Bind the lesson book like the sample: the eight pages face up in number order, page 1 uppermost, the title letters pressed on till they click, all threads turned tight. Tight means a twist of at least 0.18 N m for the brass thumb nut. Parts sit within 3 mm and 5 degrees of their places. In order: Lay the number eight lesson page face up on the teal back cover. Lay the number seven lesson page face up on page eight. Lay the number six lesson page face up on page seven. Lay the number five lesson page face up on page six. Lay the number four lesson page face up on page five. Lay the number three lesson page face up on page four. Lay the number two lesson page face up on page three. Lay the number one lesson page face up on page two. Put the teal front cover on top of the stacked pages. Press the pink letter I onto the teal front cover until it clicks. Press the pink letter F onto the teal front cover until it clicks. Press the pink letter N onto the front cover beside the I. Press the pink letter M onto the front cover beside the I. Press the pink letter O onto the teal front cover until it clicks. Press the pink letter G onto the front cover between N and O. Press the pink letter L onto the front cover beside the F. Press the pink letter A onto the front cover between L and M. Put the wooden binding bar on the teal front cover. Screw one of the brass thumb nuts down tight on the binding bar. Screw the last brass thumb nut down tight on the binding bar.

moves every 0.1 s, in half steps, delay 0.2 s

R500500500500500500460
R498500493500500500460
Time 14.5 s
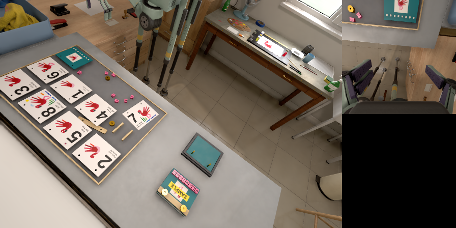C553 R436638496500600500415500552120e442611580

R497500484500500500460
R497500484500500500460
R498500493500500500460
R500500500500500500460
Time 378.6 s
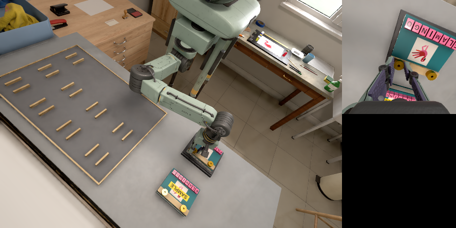C553 R578673325500600500586500449024e504624376

R503500499500624500500e506466508
R501500498500626500500
R501500498499616502500e504492501
R501500498499592502500
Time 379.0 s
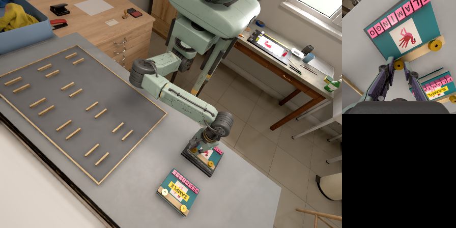C553 R578673325500600500504500400024e505617378

R501500498500560500500
R501500498500546500500
R501500498498542499500
R501500498498542499500
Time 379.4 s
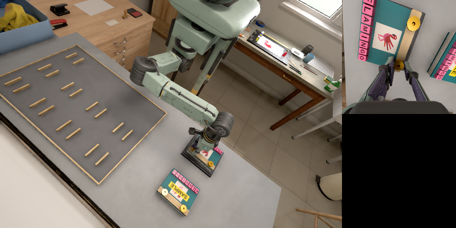C553 R578673325499600501457500410024e505617378

R501500498500546500500
R501500498500572500500e499508497
R499500497499596502500
R499500497497586501500
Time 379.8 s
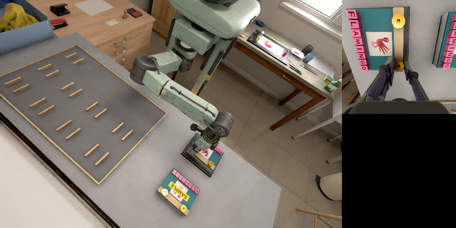C553 R578673325500600501430500429024e505616378

R499500497497562501500
R500500500500544500500e497512497
R498500499500542500500
R500500500499540502500
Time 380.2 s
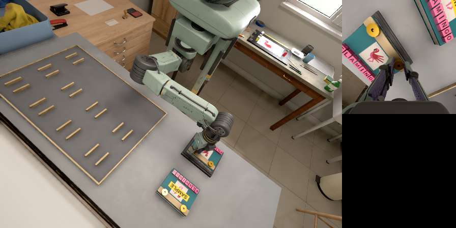C553 R578673325500600500403500476024e505616378

R498500499499546502500
R498500499499574502500e500502500
R498500499499604502500e499508497
R498500499499620502500
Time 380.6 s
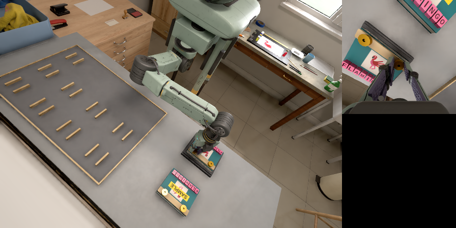C553 R578673325500600500400500509024e505617378

R499500502499618502500e501502498
R499500502499590502500
R499500502500562500500
R499500502500544500500
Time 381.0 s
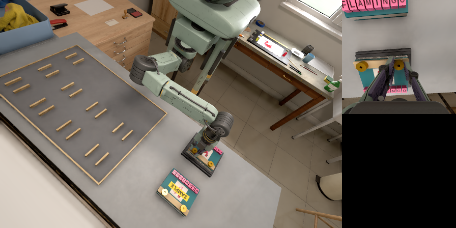C553 R578673325500600500443500582024e505617378

R499500502500540500500
R499500502500540500500
R499500502500546500500
R499500502500574500500
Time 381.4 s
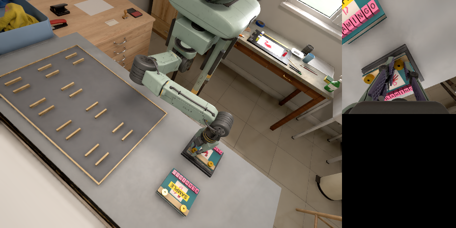C553 R578673325500600500468500595024e505616378

R499500502499596502500e503498499
R499500502499570502500
R499500502500530500500
hold
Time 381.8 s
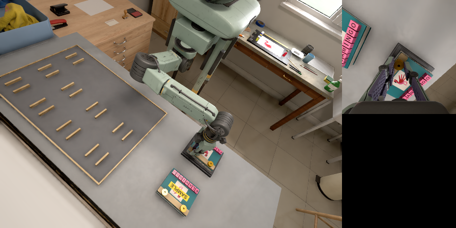C553 R578674325500600500524500597024e505615378

hold
R500500500500500500500
hold
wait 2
R500500500500448500510
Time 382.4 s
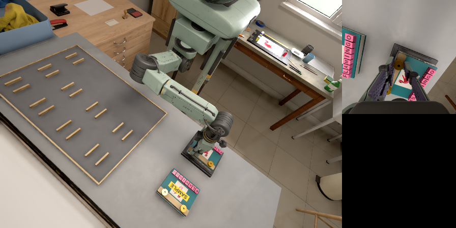C553 R578674325500600500527500596024e505615379

R499500502502400501509e497528490
R500500500502378501500
R501500498500376500500e497530490
R501500498501376498500
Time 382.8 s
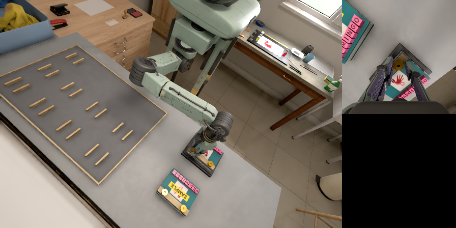C553 R578673325499600500471499596033e505620377

R500500500501374498500e498526493
R500500500500376500500
R500500500500376500500e500522494
R503500499500376500500
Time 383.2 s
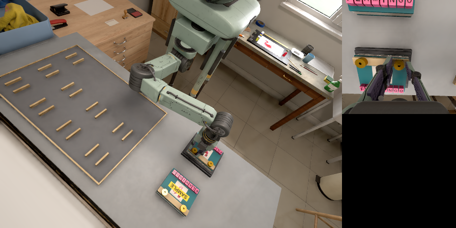C553 R578673325500600500407500537033e504626375

R501502498500378500500e503522492
R503500499500376500500e503498499
R500500500500378500500e501486503
R500500500500376500500
